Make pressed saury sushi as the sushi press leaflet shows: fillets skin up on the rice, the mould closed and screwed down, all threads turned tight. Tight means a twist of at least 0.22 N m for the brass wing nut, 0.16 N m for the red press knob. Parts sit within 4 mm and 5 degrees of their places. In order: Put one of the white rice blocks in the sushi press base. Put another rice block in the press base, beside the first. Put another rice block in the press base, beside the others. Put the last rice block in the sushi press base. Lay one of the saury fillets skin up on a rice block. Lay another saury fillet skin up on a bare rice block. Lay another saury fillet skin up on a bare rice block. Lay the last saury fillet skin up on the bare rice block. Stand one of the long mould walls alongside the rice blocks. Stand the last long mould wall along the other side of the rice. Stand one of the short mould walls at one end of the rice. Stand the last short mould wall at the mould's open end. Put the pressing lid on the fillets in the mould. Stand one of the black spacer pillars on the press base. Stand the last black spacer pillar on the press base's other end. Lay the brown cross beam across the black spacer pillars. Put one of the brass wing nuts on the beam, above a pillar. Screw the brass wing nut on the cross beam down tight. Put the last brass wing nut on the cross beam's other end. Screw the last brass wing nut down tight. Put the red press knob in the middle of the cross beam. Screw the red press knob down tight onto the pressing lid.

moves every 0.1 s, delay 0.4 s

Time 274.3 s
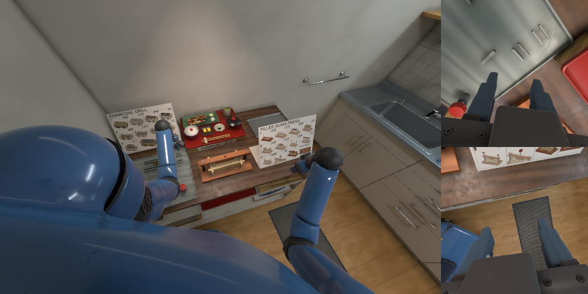C554 R593657331512593534594479526064e565649250 L426695378500600500558500581047e446647301 E524554

hold
R500500501
hold
R501499501
hold
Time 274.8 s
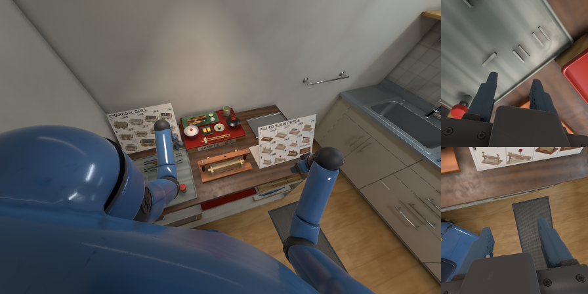C554 R593657331512593534594479526064e565649250 L425695378500600500559500581047e445646302 E524554

hold
hold
R500502500 L500502499
R500508500e500509500 L500508500e500509500
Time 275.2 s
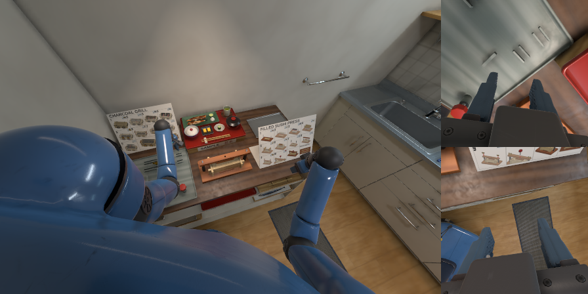C554 R593657332512593534594479526064e565649251 L425695378500600500559500581047e445646302 E524554

R500514499e500516501 L500514500e500516500
R500515499e500517501 L500515500e500517500
R500510501e500511501 L500510500e500511500
hold
hold
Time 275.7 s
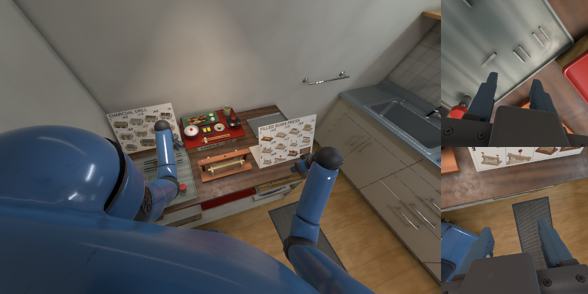C554 R593658332512593534594479526064e565649251 L425696378500600500559500581047e446647302 E524554

hold
hold
hold
L491505500500506500506
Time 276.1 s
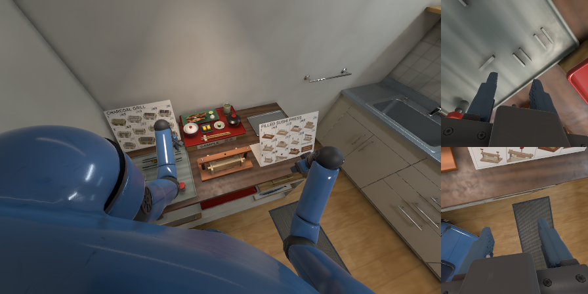C554 R593657332512593534594479526064e565649251 L425695378500600500559500581047e445647301 E524554

L480510500500512500500
L468515500500517500500
L460520499500521500500
L455522499500524500500
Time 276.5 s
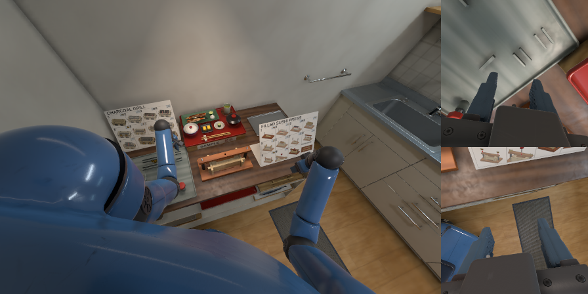C554 R593657332512593534594479526064e565649251 L425695378500600500559500581047e445647302 E524554

L454523500500526500500
L455522500501525500500
L459520499501523501500
L468515499500518501500
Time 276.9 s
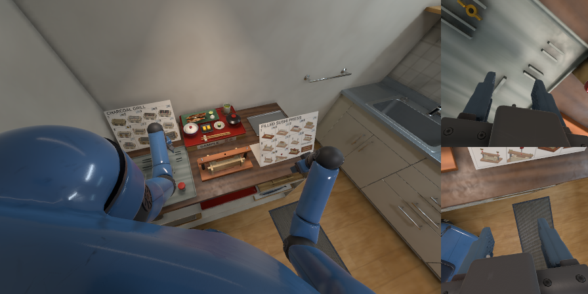C554 R593657332512593534594479526064e565649251 L412702378500600500577500564053e440645303 E524554

L478510500500513500500
L488505500
L497501500500502501500
L500499500
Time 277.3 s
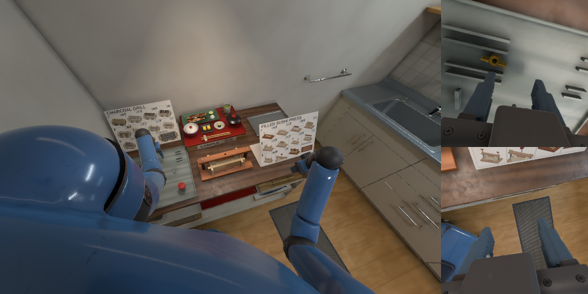C554 R593657332512593534594479526064e565649251 L393712378500600500595500531053e431640308 E524554

hold
L500500500
L497506500501499500500
L495511500
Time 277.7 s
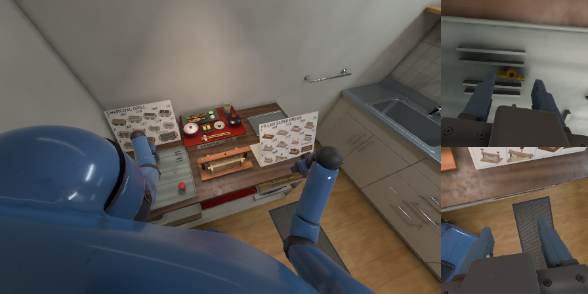C554 R593657332512593534594479526064e565649251 L387715378500600500598500519053e427636311 E524554

L497512500
L499510500
L500506499
hold
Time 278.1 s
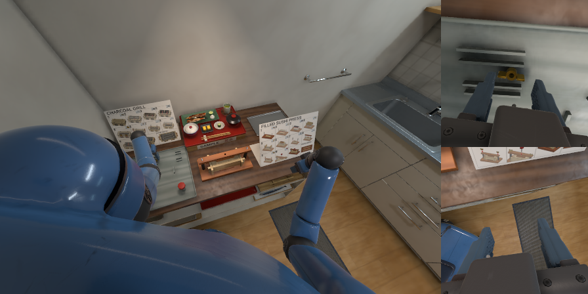C554 R593657332512593534594479526064e565649251 L386716378500600500598500519053e426636312 E524554

hold
L501500500500500500460
L500500500500500500460
L500499500500500500460
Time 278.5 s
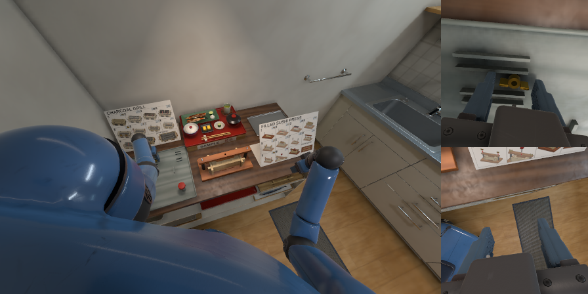C554 R593657332512593534594479526064e565649251 L385720378500600500598500520053e425634313 E524554

hold
L500500500500500500460
L500500500500500500490
L500500500500500500490
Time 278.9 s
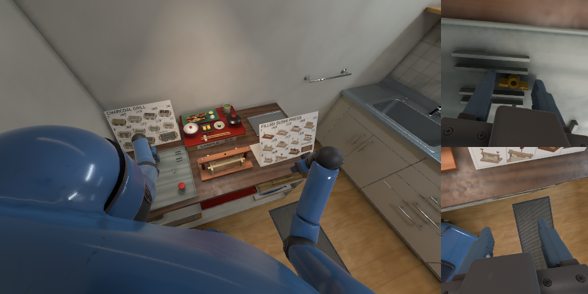C554 R593657332512593534594479526064e565649251 L385720378500600500598500520053e425634313 E524554

L500500500500500500490
hold
hold
hold
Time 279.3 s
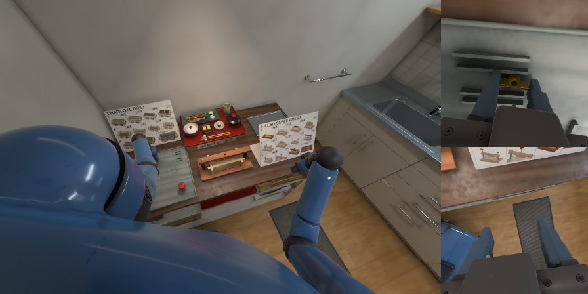C554 R593657332512593534594479526064e565649251 L385720378500600500598500520040e425634313 E524554

hold
L500487500
L503473500
L515464500500503500500
L530462500500506500500
L545470501499510500500
L556481502499512499500
L561487502500513499500
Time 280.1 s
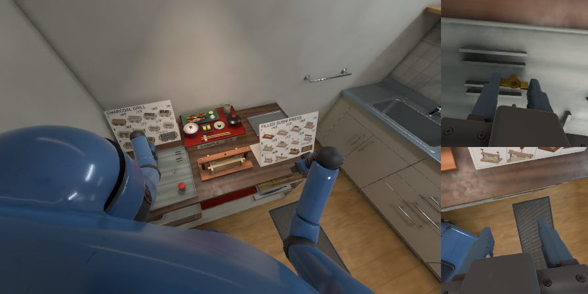C554 R593657332512593534594479526064e565649251 L387712378500600501598500519040e427637311 E524554

L562489502500513500500
L561489502500513500500
L560489502500513499500
L560489502499513499500
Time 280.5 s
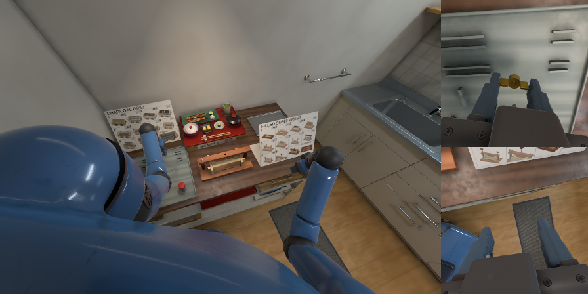C554 R593657332512593534594479526064e565649251 L407701379500600500600500504040e437643305 E524554

L561488502499513499500
L561488502500513499500
L560489503500513500500
L560489502500513500500
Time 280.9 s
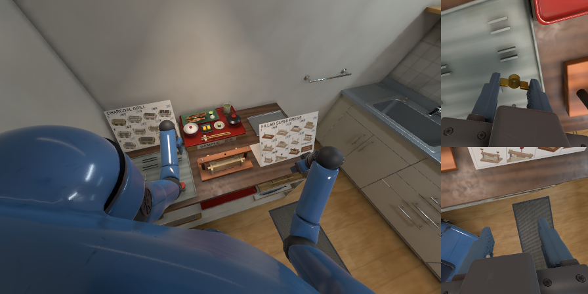C554 R593657332512593534594479526064e565649251 L434696380500600501599501484040e447647301 E524554

L560488502500513499500
L560488502500513499500
L560488502500513500500
L560488503500513500500
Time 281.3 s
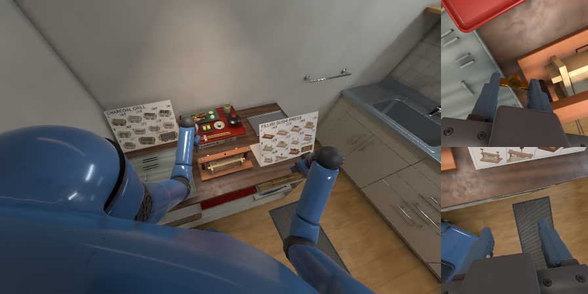C554 R593657332512593534594479526064e565649251 L461691381499600500594501465040e456647302 E524554

L559488503500513499500
L559488502500513499500
L559488502500513499500
L560488502500513500500
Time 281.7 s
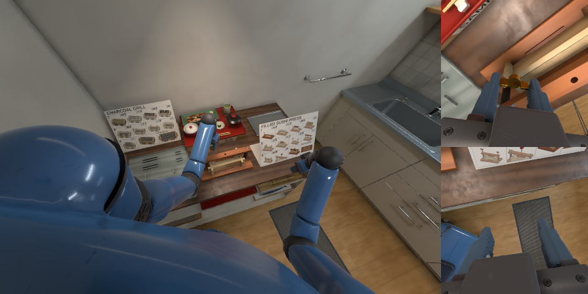C554 R593657332512593534594479526064e565649251 L488686382499600500584501446040e466644306 E524554

L559488502500512500500
L557489502501512499500
L552493502501511499500
L535505501500507500500
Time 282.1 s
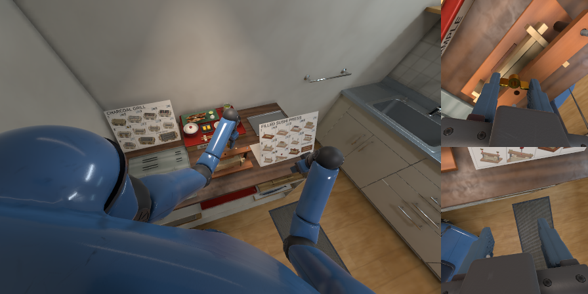C554 R593657332512593534594479526064e565649251 L515681383500600500572500431040e478638312 E524554

L516515500500504499500
L504513500
hold
R499499499
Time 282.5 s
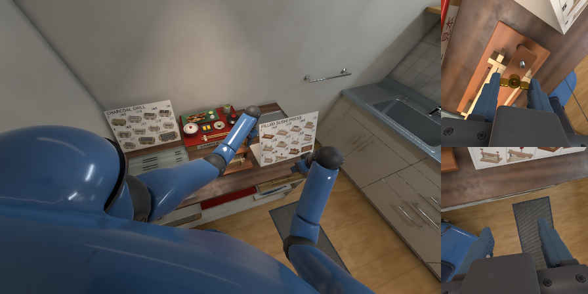C554 R593657332512593534594479526064e565649251 L538677384500600501559501419040e492628318 E524554

hold
hold
L499500499500500501500
L498500499499501501500
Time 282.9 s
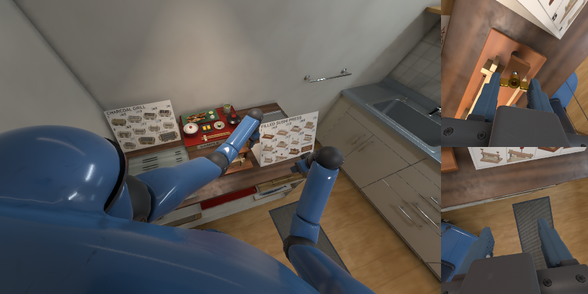C554 R593657332512593534594479526064e565649251 L541682384501600501557500418040e494626318 E524554

L499502499
L499503499500500500500
L500504499
L500504500
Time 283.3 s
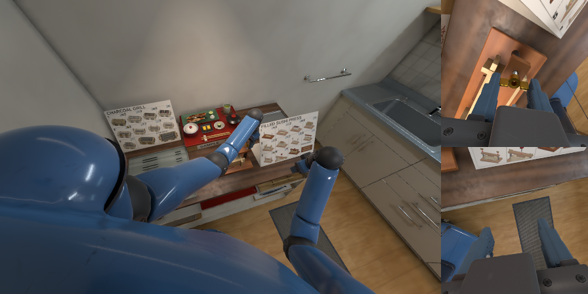C554 R593657332512593534594479526064e565649251 L541682384500600500557500418040e494626318 E524554

L500506500
L500500500
hold
hold
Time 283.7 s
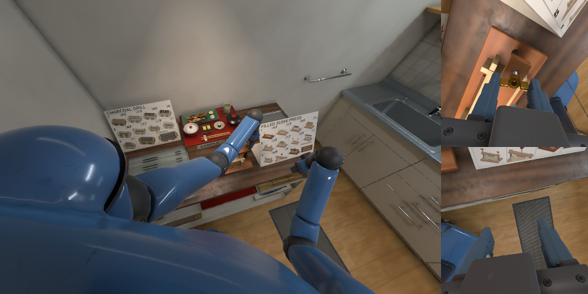C554 R593657332512593534594479526064e565649251 L541683384500600500557500418040e494626318 E524554

L500500500
hold
hold
L500497500
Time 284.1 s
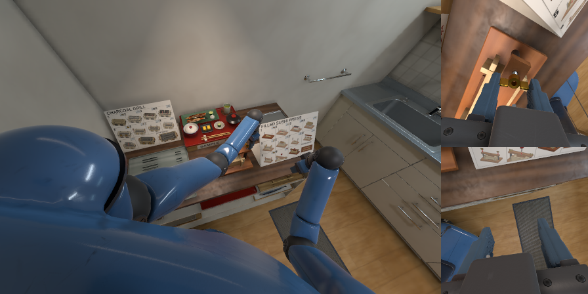C554 R593657332512593534594479526064e565649251 L540683383500600500557500418040e494626318 E524554

L500496500
L500497500
hold
hold
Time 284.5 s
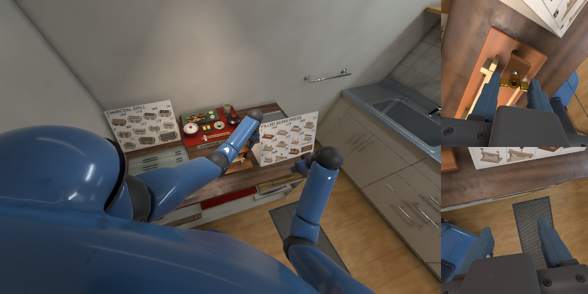C554 R593657332512593534594479526064e565649251 L541683384500600500557500418040e494626319 E524554

hold
L500502499
L500505500
L500505500
L499504500
L499504500
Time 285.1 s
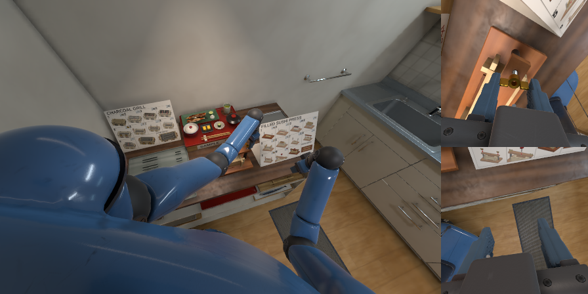C554 R593657332512593534594479526064e565649251 L541682383500600500557500418040e494626318 E524554

L499505500
L499505499
L499504499
L499504500
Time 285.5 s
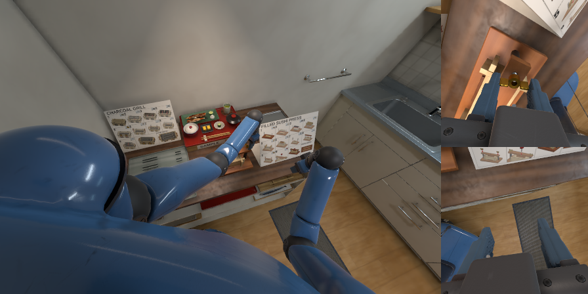C554 R593657332512593534594479526064e565649251 L541684383500600500557500418040e494626318 E524554

L500499500500500500500
L499499500
hold
hold
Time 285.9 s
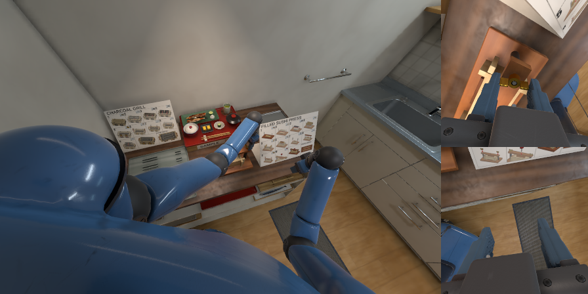C554 R593657332512593534594479526064e565649251 L541686383500600500557500418040e494626318 E524554

hold
hold
L499499500500522501500
L500500501500543501500
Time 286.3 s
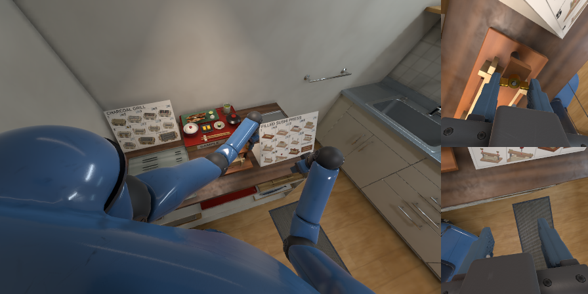C554 R593657332512593534594479526064e565649251 L541686383500600500557500418040e494626318 E524554

L500500501500550500500
L500500501500551500500
L500500501500552500500
L500499501500552500500
L500499501500551500500
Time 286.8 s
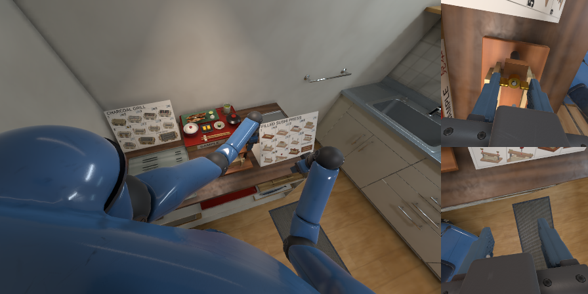C554 R593657332512593534594479526064e565649251 L541686383500600500518500402040e494626319 E524554

L500500501500547500513
L500499501500529500500
L500499501500510501500
hold
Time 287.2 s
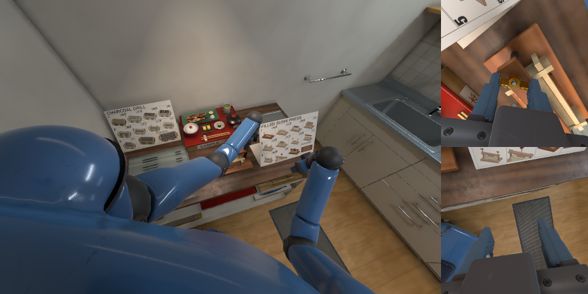C554 R593657332512593534594479526064e565649251 L541686383500600500443500418040e494626318 E524554

L500500499
hold
L500500499500496500500
L500500500500478500500
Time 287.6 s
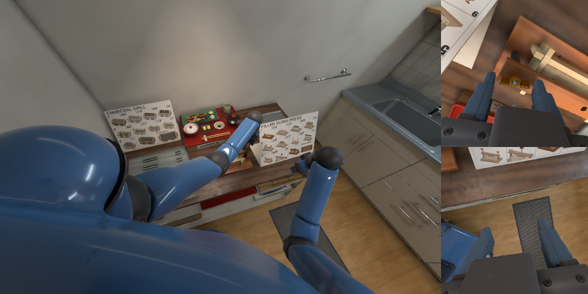C554 R593657332512593534594479526064e565649251 L541686384499600500418499443053e495625319 E524554

L500500500500459500500
L500499500500451500500
L500499500500449500500
L500499500501449500500
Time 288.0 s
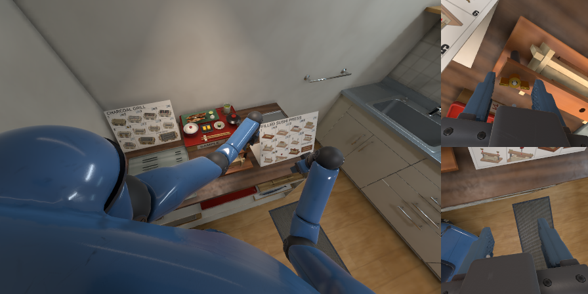C554 R593657332512593534594479526064e565649251 L541686384499600500422499437053e495625319 E524554

L499500500501449500500
L500500499500449500500
L499500500500452500488
L498499503500471500500
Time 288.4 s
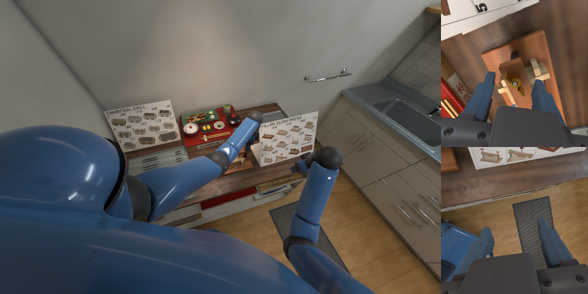C554 R593657332512593534594479526064e565649251 L541686384499600500485499401053e495625319 E524554

L495499504500489500500
L488499496500495500500
L481500489500493500500
L479500494500491500500
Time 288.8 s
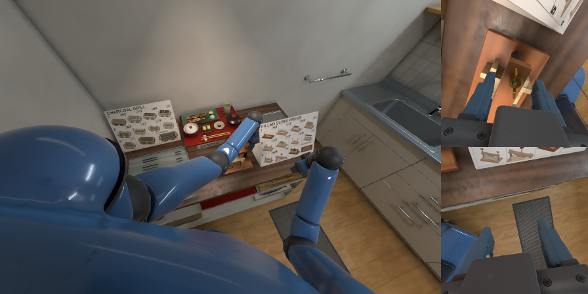C554 R593657332512593534594479526064e565649251 L540686384499600500554500416053e495625319 E524554

L482500505500491500500
L485500511500491500500
L489500515500491500500
L501500517500491500500
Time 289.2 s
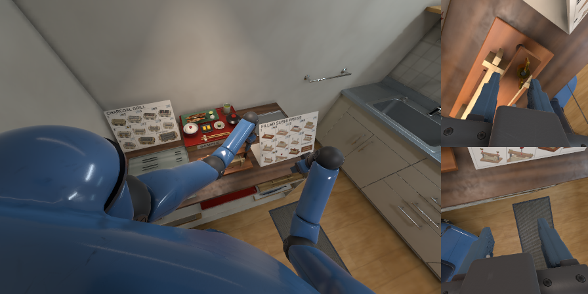C554 R593657332512593534594479526064e565649251 L534686382499600500563500422041e491629316 E524554

L511500518500491500500
L516500519501491500500
L516499519501490500500
L516499507500491500500
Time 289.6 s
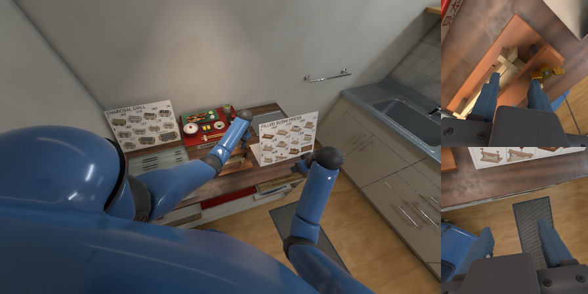C554 R593657332512593534594479526064e565649251 L529686387500600499573500432041e488630318 E524554

L515500495500491500500
L515500488500491500500
L513500485501491500500
L503500480501491500500
